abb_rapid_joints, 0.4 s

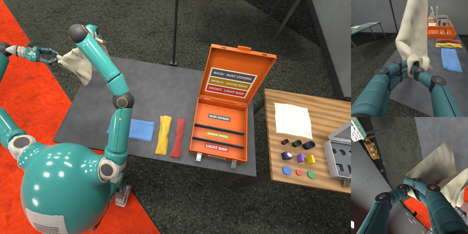R joints 161 43 -71 53 86 -86 -123, 651 -22 490, 74 23 -64, -68 25 -69, 0, tips 0 -2 145, 12 -4 144, -12 5 147. L joints 104 87 -38 79 -43 71 -141, 605 243 327, 35 -84 -41, -94 -32 -15, 0, tips 0 6 145, 12 -5 147, -12 -4 146. Torso joints 317. Base. Camera -51 -524 1124, 46 4 -89, 18 -98 5
T_ROB_R: MoveAbsJ [160.8,42.9,-70.7,53.2,85.9,-85.6,-122.9], vmax, fine, tool0;
T_ROB_R: g_MoveTo 0.0;
T_ROB_R: Set_thumb [0.0,-1.6,144.6];
T_ROB_R: Set_index [11.5,-3.6,144.0];
T_ROB_R: Set_middle [-11.5,4.7,147.4];
T_ROB_L: MoveAbsJ [104.4,87.0,-37.5,79.4,-42.8,70.9,-140.9], vmax, fine, tool0;
T_ROB_L: g_MoveTo 0.0;
T_ROB_L: Set_thumb [0.0,6.4,145.2];
T_ROB_L: Set_index [11.5,-5.1,147.1];
T_ROB_L: Set_middle [-11.5,-3.5,145.6];
Set_torso [316.9];
Set_base [0.0,0.0,0.0];

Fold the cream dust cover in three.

T_ROB_R: Set_thumb [0.0,25.0,126.2];
T_ROB_R: Set_index [11.5,-19.7,133.5];
T_ROB_R: Set_middle [-11.5,-20.8,133.5];
T_ROB_L: Set_thumb [0.0,-22.3,126.6];
T_ROB_L: Set_index [11.5,19.6,132.8];
T_ROB_L: Set_middle [-11.5,17.5,133.5];
Set_base [-0.2,-0.1,0.0];
